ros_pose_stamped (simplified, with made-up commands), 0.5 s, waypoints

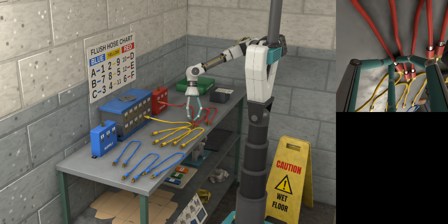R 504 -208 11, -19 33 -93, -85 42 32, 2, tips 0 -3 197, 11 10 198, -5 1 196. Base. Camera -649 1847 1027, 50 -78 -38, -84 -54 1
pose: {position: {x: 0.5038, y: -0.2084, z: 0.0112}, orientation: {x: -0.504, y: 0.842, z: 0.191, w: 0.003}}
gripper: {position: 0.0025}
thumb: {thumb_x: 0.0000, thumb_y: -0.0034, thumb_z: 0.1966}
index: {index_x: 0.0111, index_y: 0.0098, index_z: 0.1980}
middle: {middle_x: -0.0046, middle_y: 0.0011, middle_z: 0.1964}
base: {forward: 0.0000, left: 0.0000, turn_left: 0.000}

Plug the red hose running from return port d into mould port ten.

pose: {position: {x: 0.5164, y: -0.1829, z: 0.1046}, orientation: {x: -0.313, y: 0.941, z: 0.126, w: 0.007}}
gripper: {position: 0.0354}
thumb: {thumb_x: 0.0000, thumb_y: 0.0194, thumb_z: 0.1856}
index: {index_x: -0.0228, index_y: -0.0133, index_z: 0.1801}
middle: {middle_x: 0.0263, middle_y: -0.0149, middle_z: 0.1795}
base: {forward: 0.0001, left: 0.0000, turn_left: 0.000}
